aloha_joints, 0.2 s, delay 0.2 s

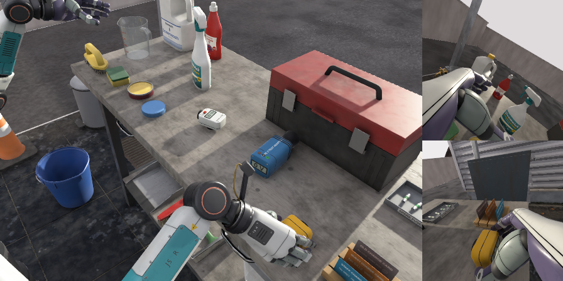R joints 16 46 -5 104 2 -77 116, 572 -491 950, 71 1 -70, 2 -100 0, 73, tips 15 3 122, 21 91 122, 4 91 123, -12 92 120, -28 92 103. L joints 27 38 9 128 35 -77 91, 554 295 1189, 69 -62 -38, -67 -74 -2, 93, tips 15 10 122, 21 -103 119, 4 -105 123, -13 -106 119, -28 -102 98. Torso joints 423. Camera 194 -696 1553, 47 59 -66, 78 -62 -1
[0.474, 0.667, 0.160, 2.238, 0.608, -1.340, 1.586, 1.00, 0.015, 0.010, 0.122, 0.021, -0.103, 0.119, 0.004, -0.105, 0.123, -0.013, -0.106, 0.119, -0.028, -0.102, 0.098, 0.281, 0.801, -0.090, 1.809, 0.037, -1.351, 2.032, 0.78, 0.015, 0.003, 0.122, 0.021, 0.091, 0.122, 0.004, 0.091, 0.123, -0.012, 0.092, 0.120, -0.028, 0.092, 0.103, 0.423]

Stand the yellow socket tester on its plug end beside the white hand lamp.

[0.474, 0.667, 0.160, 2.237, 0.608, -1.339, 1.585, 1.00, 0.015, 0.010, 0.122, 0.021, -0.103, 0.119, 0.004, -0.105, 0.123, -0.013, -0.106, 0.119, -0.028, -0.102, 0.098, 0.302, 0.782, -0.108, 1.769, 0.019, -1.326, 2.032, 0.63, 0.015, 0.006, 0.122, 0.021, 0.085, 0.123, 0.004, 0.080, 0.123, -0.012, 0.081, 0.120, -0.028, 0.085, 0.106, 0.423]
